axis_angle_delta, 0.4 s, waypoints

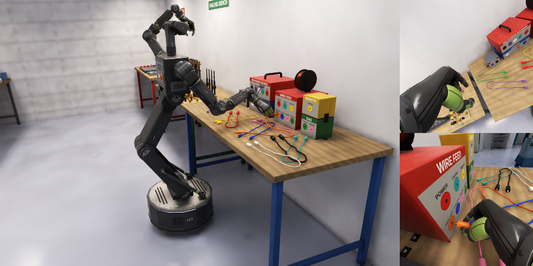R 633 -280 862, 62 -3 -78, -5 -100 -1, 3, tips 14 34 124, 16 60 126, 6 45 62, -10 43 56, -22 42 51. L 283 408 1403, 0 0 -100, -100 0 0, 19, tips 15 -23 124, 15 -70 126, 6 -44 74, -10 -40 66, -21 -39 60. Base. Camera -451 -1950 1457, 29 89 -34, 94 -33 -5

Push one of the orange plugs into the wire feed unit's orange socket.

right position: 0.5 0.1 0.1; rotation: -0.24 0.70 -0.68 1.0; gripper: 0.0; thumb: 0.2 1.7 -0.6; index: 0.3 -1.8 -0.6; middle: 0.0 0.0 0.0; ring: 0.0 0.0 0.0; little: 0.0 0.0 0.0
left position: 0.0 0.0 0.0; gripper: 1.9; thumb: 0.0 0.0 0.0; index: 0.0 0.0 0.0; middle: 0.0 0.0 0.0; ring: 0.0 0.0 0.0; little: 0.0 0.0 0.0
base: 0.0 0.0 0.0
